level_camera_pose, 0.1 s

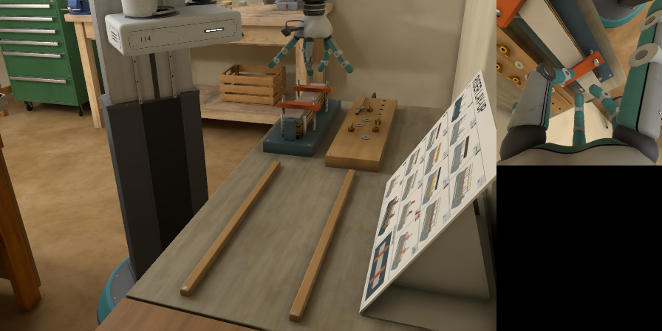R 168 366 1364, -1 100 0, 34 0 94, 37, tips 0 -26 147, 112 -36 130, 15 21 147, -16 22 147, -110 -35 132. Camera 491, -2 44 90, 100 5 0
R542592591499600500534500594037t500500500i500500500m500500500r500500500l500500500

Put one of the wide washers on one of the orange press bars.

R542592591499600500534500594041t500496501i500500499m502503501r498502501l496499496
